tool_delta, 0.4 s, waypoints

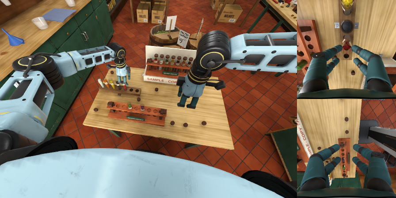R 147 375 217, 0 100 0, -17 0 -98, 30, tips 19 -23 131, 19 23 131, -19 23 131, -19 -23 131. L -156 552 467, 0 100 0, 15 0 99, 20, tips 19 19 131, 19 -17 132, -19 -26 131, -19 26 131. Base. Head 9 59. Camera 687, 0 86 51, 100 0 0

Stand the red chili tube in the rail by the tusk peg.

R500500500500500500499t500500500i500500500m500499499r500500499 L499466412502500500485t500493498i500511496m500500500r500500500 B500500500 E501500
